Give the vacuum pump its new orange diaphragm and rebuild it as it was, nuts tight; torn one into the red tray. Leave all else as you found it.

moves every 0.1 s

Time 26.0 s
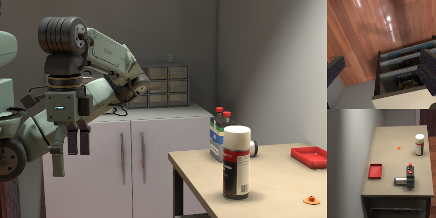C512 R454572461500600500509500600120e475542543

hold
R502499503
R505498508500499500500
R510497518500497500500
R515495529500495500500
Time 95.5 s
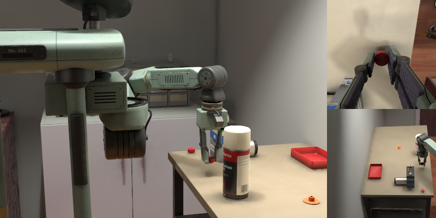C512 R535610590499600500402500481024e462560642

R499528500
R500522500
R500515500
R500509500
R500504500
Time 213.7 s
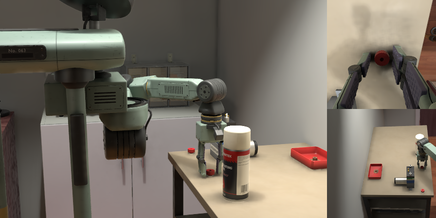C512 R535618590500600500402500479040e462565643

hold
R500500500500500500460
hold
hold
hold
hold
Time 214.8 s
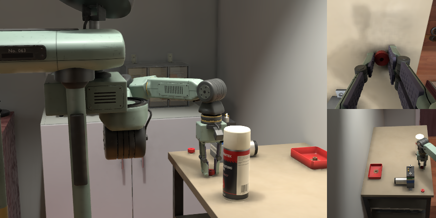C512 R535618590500600500402500479024e462565643

R500494500
R500487500
R500476500
R500466500
R500459500500496500500
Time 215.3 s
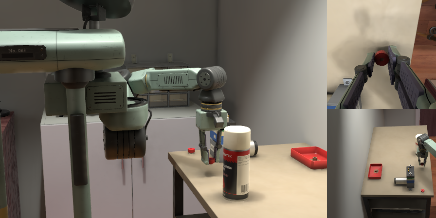C512 R535607590501600500402501478024e462561642

R500457500500488500500
R500463500500473501500
R500471500500459501500e493470487
R500476500500451500500e498484493
R501477500500450500500e501492497
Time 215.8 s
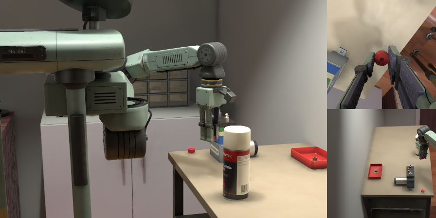C512 R535590590500600500434500425024e460549637

R501477500499451500500e504494498
R500477500500450500500e506496499
R500478500500451500500e508499500
R500478501500450500500e509499500
R501480503500450500500e509499500
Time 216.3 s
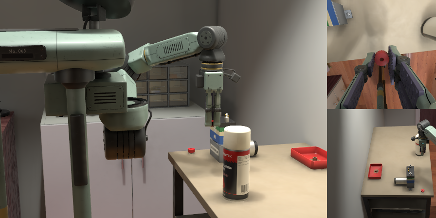C512 R535578590501600500517500402024e463547636

R503482505500450500500e508499500
R505485510500450501500e506498499
R508487515500450501500e505499500
R511492522500451500500e502501501
R513497527500451500500e500500500
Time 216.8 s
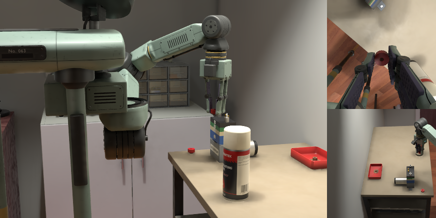C512 R539571598500600499588500452024e466546637

R514500530501451500500e500502501
R515500532501450500500e502502501
R516500532501450500500e503500500
R515500531501452500500e504501501
R514500529501454500500e505501501
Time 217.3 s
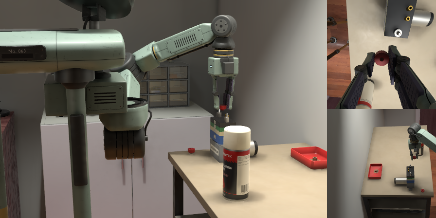C512 R547571614500600500592501539024e467547637

R513500527501457499500e505500500
R511502523501463499500e504501500
R509503518500468500500e502498499
R506506511500475500500e499497499
R503507505501480500500e499502501
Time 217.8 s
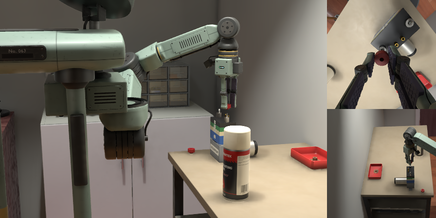C512 R551573624500600500554500584024e469547637

R501508502501488500500e499506503
R500507500500494500500
hold
R500501500
hold
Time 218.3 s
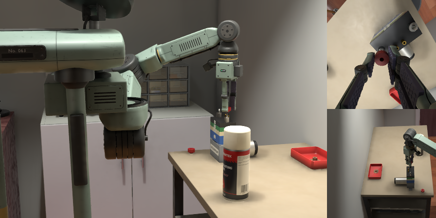C512 R551575624500600500547500588024e469548638

hold
R500501500e498497498
R500502500e496494497
R500505500e496497498
R500507500
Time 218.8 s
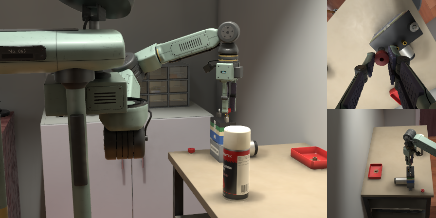C512 R551577624500600500547500588024e468547637

R500508500
R500507500
hold
R500502500
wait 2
R500502500500508500500e498498499
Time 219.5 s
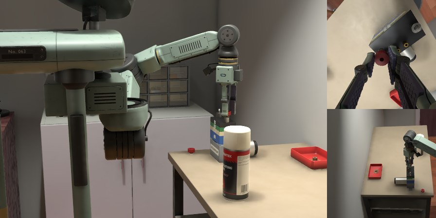C512 R551579624500600500547500588024e467548637

R500502500500518500500
R500502500500534500500e500504502
R500502500500548500500
R500502500500555500500e502506503
R500502500500556500500e500504502
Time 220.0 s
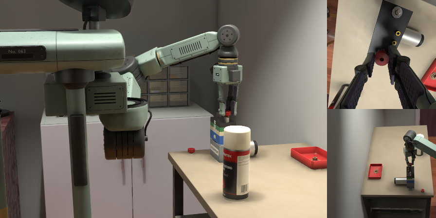C512 R551579624500600500591500542024e468550638

R500502500500557500500e499502501
R500502500500556500500e499500500
R500502500500557500500e499501500
R500502500500557500500e499499499
R500502500500557500500e500500500
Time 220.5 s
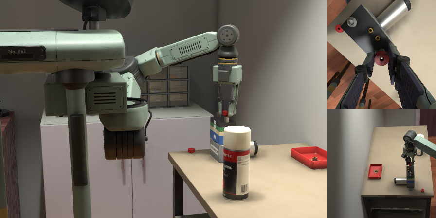C512 R551579624500600500583500445024e468550638

R500502500500556500500e499499500
R500502500500557500500e499500500
R500502500500558500500e501503501
R500502500500558500500e501503501
R500502500500557500500e502504502
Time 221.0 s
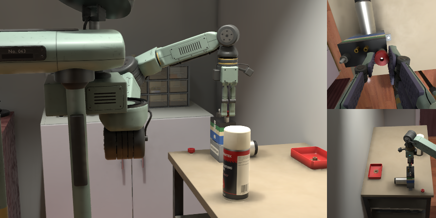C512 R551579625500600500497500400024e468550638

R500502500500557500500e500500500
R500502500500556500500e500500500
R500502500500557500500e500500500
R500502500500556500500e500499500
R500502500500556500500e501501500
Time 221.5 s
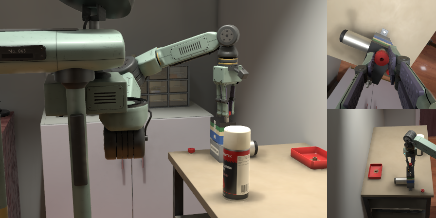C512 R551579624500600500414500450024e468550638

R500502500500557500500e499499499
R500502500500557500500e500501500
R500502500500556500500e500499500
R500502500500556500500e501504502
R500502500500556500500e500502501
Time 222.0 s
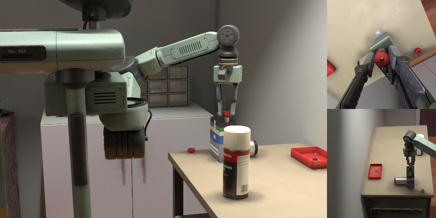C512 R551579624500600500412500547024e468550638

R500502500500556500500e499500500
R500502500500556500500e500503501
R500502500500558500500
R500502500500554500500
R500502500500534500500e505513505
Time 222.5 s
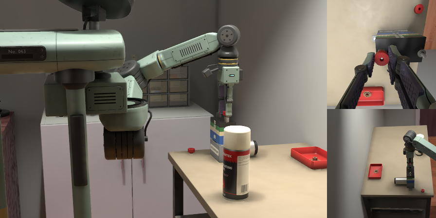C512 R551579624500600500491500600024e470555640

R500502500500514500500
hold
hold
R500502500500493500510
R500502500500482500508
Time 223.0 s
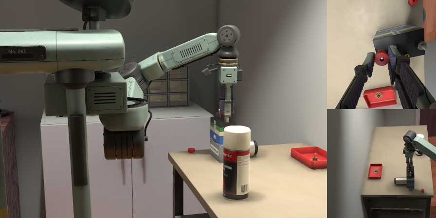C512 R551579624500600500500500600026e471555640

R500501500500466500500
R500499500500453500500e490480492
R500499500500447500500
R500500500500444500500e495489495
R500500500500443499500e498498499
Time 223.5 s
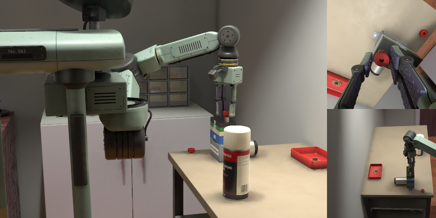C512 R551579624500600500427500568032e467547637

R501500501500444499500e500501501
R500499501500444500500e501502501
R500500500500445500500e501502501
R500500500500444500500e499499499
R500500500500444500500e499498499
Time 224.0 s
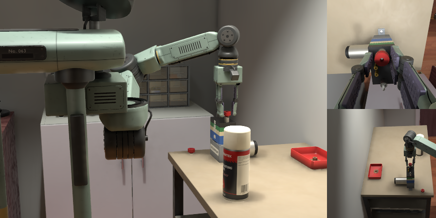C512 R551579624500600500403500474032e467548637

R500500500500444500500e500500500
R500500500500444500500e500500500
R500500500500444500500e500501501
R500500500500445500500e500500500
R500500500500445500500e500502501
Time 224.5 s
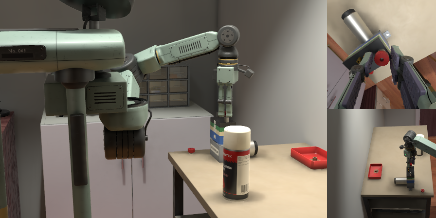C512 R551579624500600500471500404032e467548637

R500500500500445500500e499501500
R500499500500444500500e499500500
R499500500500445500500e500502501
R500500500500445500500e500501501
R500500500500444500500e499498499
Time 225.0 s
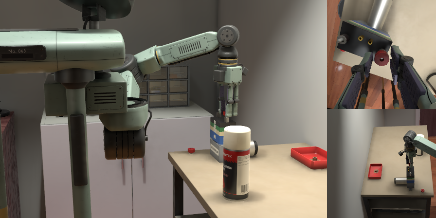C512 R551579624500600500565500424032e467548637

R500500500500444500500e499499499
R500500500500445500500e499500500
R500500500500443500500e500499500
R500500499500444500500e500501501
R500500499500444500500e500501500
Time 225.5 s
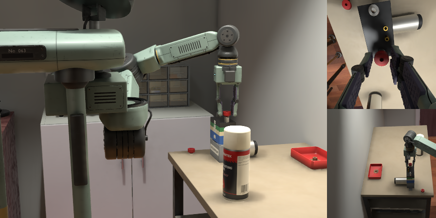C512 R551579624500600500599500516032e467548637

R500500500500444500500e501501500
R500500500500443500500e500500500
R500499500500449500500e501500500
R500500500500467500500
R500500500500487500500
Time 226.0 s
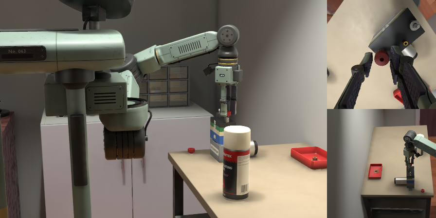C512 R551579624500600500551500586032e467548637

hold
hold
R500500500500508500468
R500500500500518500500e502503502
R500500500500534500500e501502501
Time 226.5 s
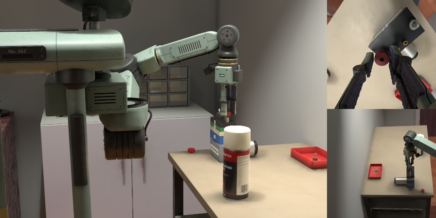C512 R551579624500600500558500581025e467548637

R500500500500548500500
R500500500500555500500e503506503
R500500500500555500500e501502501
R500500500500556500500e500500500
R500500500500556500500e500499499
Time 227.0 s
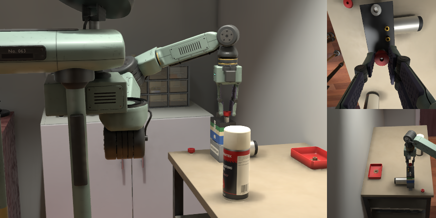C512 R551579624500600500600500500024e468550638

R500500500500555500500e501500500
R500500500500556500500e501502501
R500500500500557500500e502504502
R500500500500556500500e500500500
R500500500500556500500e500500500
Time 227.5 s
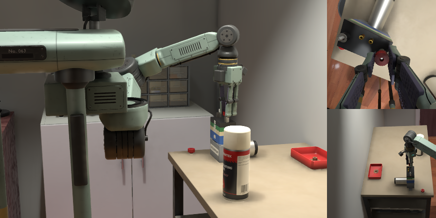C512 R551579624500600500554500416024e468551639

R500500500500556500500e500498499
R500500500500556500500e499497499
R500500500500557500500e500500500
R500500500500556500500e499498499
R500500500500556500500e500500500
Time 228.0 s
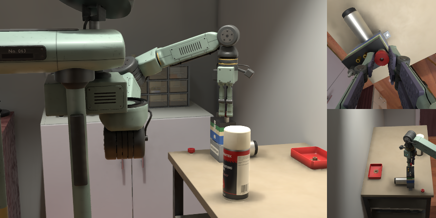C512 R551579624500600500457500410024e468550638

R500500500500556500500e500499500
R500500500500556500500e501505502
R500500500500555500500e500502501
R500500500500556499500e499499499
R500500500500555499500e499501500
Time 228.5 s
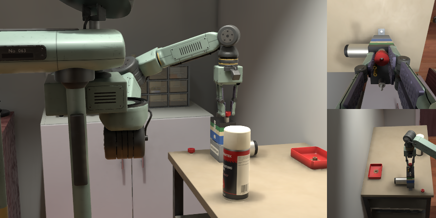C512 R551579624500600500401500489024e468550638

R500500500500555499500e499499499
R500500500500555499500e499500500
R500500500500555499500e499500500
R500500500500557500500e498499500
R500500500500555500500e500501501
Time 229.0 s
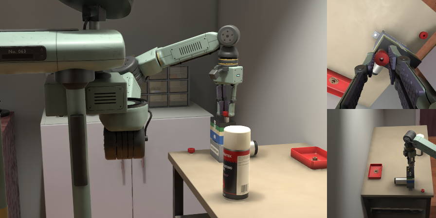C512 R551579624500600500430500572024e468550638

R500500500500555500500
R500500500500553500500e508518507
R500500500500534500500
R500500500499513500500
hold
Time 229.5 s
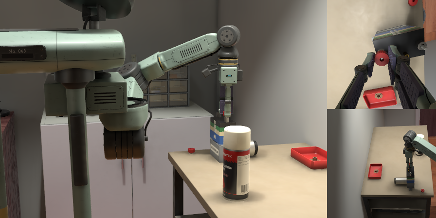C512 R551579624500600500503500600024e471555640

hold
R500500500500492500510
R500500500500481500508
R500500500499466500500
R500500500499453500500e490481492
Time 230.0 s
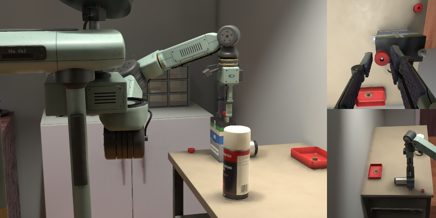C512 R551579624500600500477500597032e469553639

R500500500500446500500e491482492
R500500500500443500500e495489495
R500500501500445499500e498497499
R501500501500445500500e500501501
R500500500500445500500e501502501
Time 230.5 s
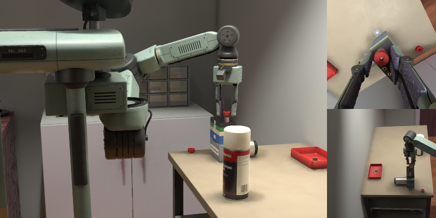C512 R551579624500600500406500534032e467548637

R500500500500444500500e501501500
R500500500500445500500e500500500
R500500500500444500500e500500500
R500500500500444500500e499498499
R500500500500444500500e500501500
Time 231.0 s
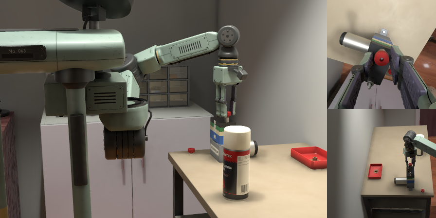C512 R551579624500600500421500438032e467548637

R500500500500444500500e500500500
R500500500500445500500e500501501
R500500500500444500500e500500500
R500500500500444500500e500500500
R500500500500444500500e500501500
